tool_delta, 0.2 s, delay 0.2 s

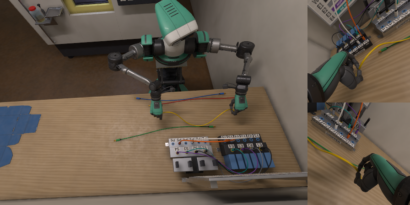R -3 908 360, 2 100 -2, 3 -2 -100, 0, tips 19 37 107, 20 53 109, 6 45 62, -10 42 56, -22 42 51. L 470 907 381, -3 100 -2, -8 1 100, 0, tips 18 -37 107, 19 -53 109, 7 -45 62, -10 -42 56, -22 -42 51. Base. Camera 1003, -4 89 45, 100 5 0

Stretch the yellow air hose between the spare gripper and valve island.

R561503469500532509500t501512493i501488493m500500500r500501500l501499501 L521487467501532492500t501488493i502513492m500500500r500499499l500500500 B500500500
